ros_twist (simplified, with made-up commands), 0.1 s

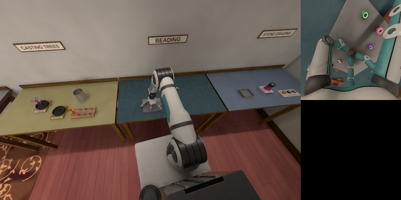R 622 -3 808, 0 0 -100, 91 -42 0, 25, tips 0 -20 133, 112 -37 130, 12 16 132, -12 17 132, -112 -37 129. Camera 14 169 1799, 56 -14 -81, -24 -97 0

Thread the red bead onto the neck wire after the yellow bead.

twist: {linear: {x: 0.001, y: 0.000, z: -0.031}, angular: {x: 0.00, y: 0.00, z: 0.00}}
gripper: {position: 0.025}
thumb: {thumb_x: 0.000, thumb_y: 0.000, thumb_z: 0.000}
index: {index_x: 0.000, index_y: 0.000, index_z: 0.000}
middle: {middle_x: 0.000, middle_y: 0.000, middle_z: 0.000}
ring: {ring_x: 0.000, ring_y: 0.000, ring_z: 0.000}
little: {little_x: 0.000, little_y: 0.000, little_z: 0.000}
